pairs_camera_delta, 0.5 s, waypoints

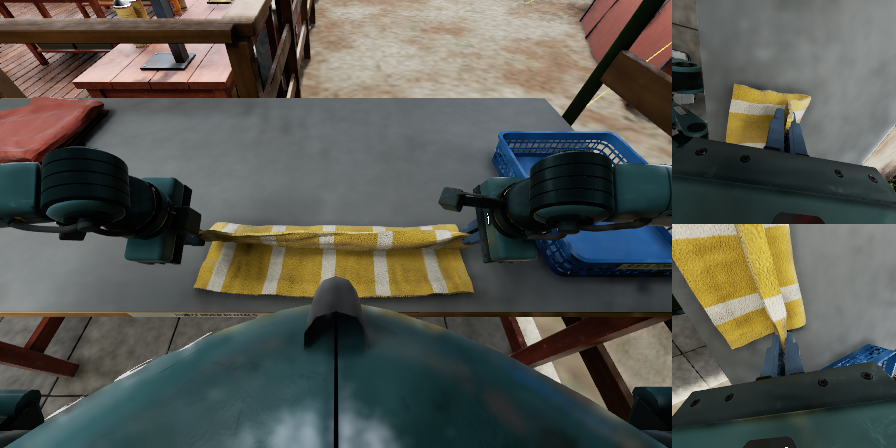R 230 20 470, 1 26 97, -1 -97 26, 5. L -235 23 463, 1 28 96, 0 -96 28, 3. Base. Head 0 52. Camera 1240, 0 -62 -79

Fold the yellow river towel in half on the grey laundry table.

R: position x=+0 y=+24 z=+16 rotation rx=+3.3 ry=-0.2 rz=-0.2 grip=-5 | L: position x=-1 y=+24 z=+16 rotation rx=+3.9 ry=-0.3 rz=-0.3 grip=-3 | base forward=+0 left=+0 turn_left=+0.0
